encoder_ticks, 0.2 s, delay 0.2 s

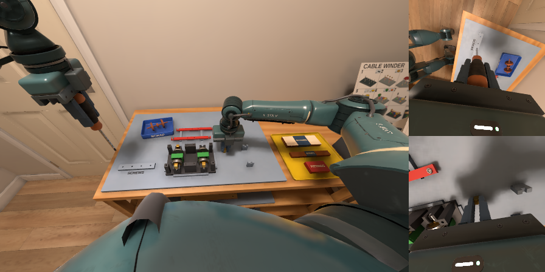R joints 71 52 -86 110 -105 84 -106, 418 -220 35, 1 0 -100, -27 -96 0, 11. L joints 113 40 -95 97 109 -97 139, 455 169 277, 0 0 -100, 99 -16 0, 29. Torso joints 391. Base. Head -18 47. Camera 105 -25 499, 65 -21 -73, -31 -95 0
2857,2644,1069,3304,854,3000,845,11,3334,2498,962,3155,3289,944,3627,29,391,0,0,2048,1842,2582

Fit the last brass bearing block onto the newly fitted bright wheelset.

2909,2649,1105,3330,911,3064,856,0,3334,2498,962,3155,3289,944,3627,0,391,0,0,2048,1844,2582
